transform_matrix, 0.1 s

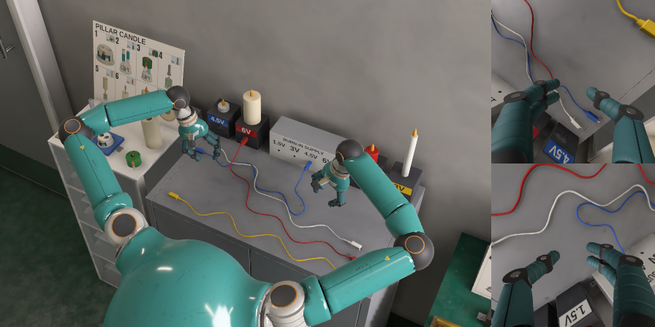R 523 -136 83, 10 27 -96, 40 87 28, 40, tips 0 -29 145, 12 28 147, -12 28 146. L 492 258 85, 10 -27 -96, -47 84 -28, 40, tips 0 29 145, 12 -28 147, -12 -28 147. Base. Camera -561 -539 1424, 59 36 -72, 50 -87 -3
right matrix: -0.911 0.401 0.097 0.523 0.412 0.871 0.267 -0.136 0.023 0.283 -0.959 0.083; gripper: 0.040; thumb: 0.000 -0.029 0.145; index: 0.012 0.028 0.147; middle: -0.012 0.028 0.146
left matrix: -0.876 -0.473 0.096 0.492 -0.480 0.835 -0.267 0.258 0.046 -0.280 -0.959 0.085; gripper: 0.040; thumb: 0.000 0.029 0.145; index: 0.012 -0.028 0.147; middle: -0.012 -0.028 0.147
base: 0.000 0.000 0.000

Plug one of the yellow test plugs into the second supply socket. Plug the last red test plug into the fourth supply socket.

right matrix: -0.804 0.587 0.101 0.494 0.594 0.778 0.207 -0.171 0.043 0.226 -0.973 0.081
left matrix: -0.742 -0.663 0.098 0.450 -0.667 0.718 -0.197 0.269 0.061 -0.212 -0.975 0.084; thumb: 0.000 0.030 0.146; index: 0.012 -0.027 0.147; middle: -0.012 -0.029 0.147
